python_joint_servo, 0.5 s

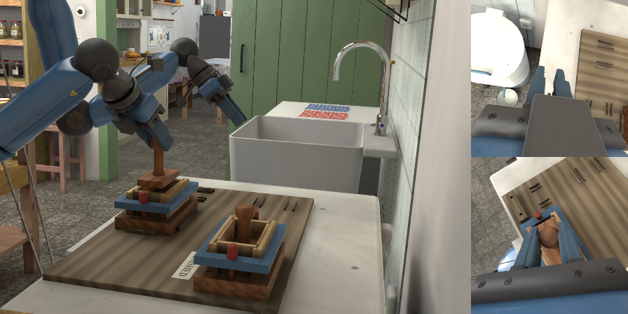R joints -18 1 128 32 -96 143, 434 26 173, 26 64 -72, 93 -37 0, 29. L joints 31 3 125 21 -89 -23, 513 380 168, 68 -1 -73, 0 -100 1, 17. Torso joints 712. Base. Camera 825 -974 397, -22 95 -23, 97 24 4
right.servo_j([-0.320, 0.014, 2.236, 0.558, -1.679, 2.499])
right.gripper.move(0.029)
left.servo_j([0.534, 0.044, 2.188, 0.361, -1.558, -0.402])
left.gripper.move(0.017)
torso.move(0.712)
base.move(0.000, 0.000, 0.000)

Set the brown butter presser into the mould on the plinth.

right.servo_j([-0.330, -0.010, 2.212, 0.543, -1.625, 2.481])
right.gripper.move(0.001)
